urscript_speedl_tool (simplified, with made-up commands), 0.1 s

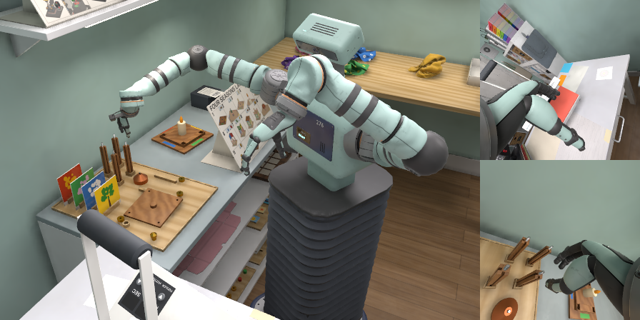R -425 832 1445, 0 100 1, -52 -1 85, 30, tips 12 18 105, 20 61 105, 5 61 106. L 52 524 788, 0 100 0, 83 0 55, 81, tips 13 10 103, 18 -89 104, 3 -90 105. Base. Camera 1036, 0 55 83, 100 0 0

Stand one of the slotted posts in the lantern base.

right: speedl(in_tool([0.154, -0.044, 0.021, 0.04, 0.01, -1.28]), a=5)
right: rq_move(161)
right: set_thumb([0.000, 0.000, 0.000])
right: set_index([0.000, 0.000, 0.000])
right: set_middle([0.000, 0.000, 0.000])
left: speedl(in_tool([0.000, 0.000, 0.000, 0.00, 0.00, 0.00]), a=5)
left: rq_move(0)
left: set_thumb([0.000, 0.000, 0.000])
left: set_index([0.000, 0.000, 0.000])
left: set_middle([0.000, 0.000, 0.000])
set_base([0.000, 0.000, 0.00])
